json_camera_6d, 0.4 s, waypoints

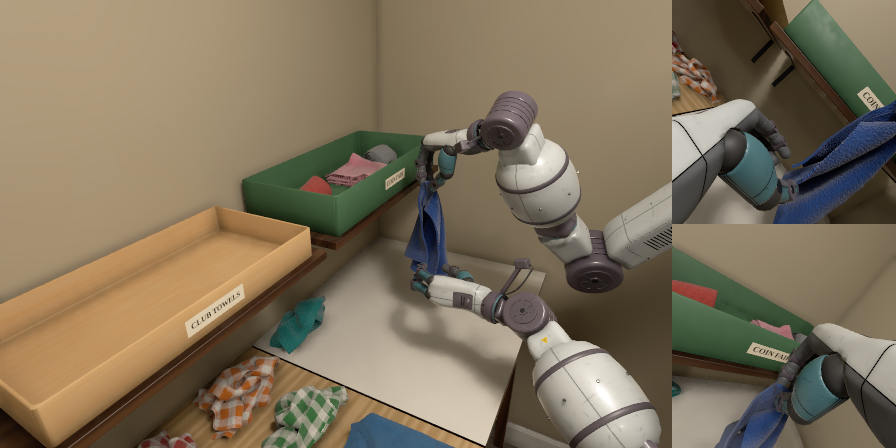R 219 -95 1005, -12 74 67, -47 -63 61, 3, tips 21 48 152, 30 71 153, 6 72 153. L 236 110 1019, -7 -26 96, 100 -8 5, 33, tips 21 -31 153, 30 -85 155, 6 -85 154. Base. Camera 1518, -5 -91 -41
{"right": {"position": [0.219, -0.095, 1.005], "rotation": [-0.874, 0.239, -0.423, -0.471, -0.633, 0.614], "gripper": 0.003, "thumb": [0.021, 0.048, 0.152], "index": [0.030, 0.071, 0.153], "middle": [0.006, 0.072, 0.153]}, "left": {"position": [0.236, 0.110, 1.019], "rotation": [-0.060, -0.962, -0.265, 0.996, -0.076, 0.051], "gripper": 0.033, "thumb": [0.021, -0.031, 0.153], "index": [0.030, -0.085, 0.155], "middle": [0.006, -0.085, 0.154]}, "base": [0.000, 0.000, 0.000]}

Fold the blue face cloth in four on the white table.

{"right": {"position": [0.220, -0.096, 1.003], "rotation": [-0.874, 0.237, -0.424, -0.470, -0.635, 0.613], "gripper": 0.000, "thumb": [0.022, 0.054, 0.150], "index": [0.030, 0.067, 0.152], "middle": [0.006, 0.070, 0.153]}, "left": {"position": [0.243, 0.124, 1.043], "rotation": [-0.053, -0.929, -0.366, 0.989, -0.099, 0.107], "gripper": 0.034, "thumb": [0.022, -0.031, 0.153], "index": [0.030, -0.085, 0.155], "middle": [0.006, -0.085, 0.154]}, "base": [0.000, 0.000, 0.000]}
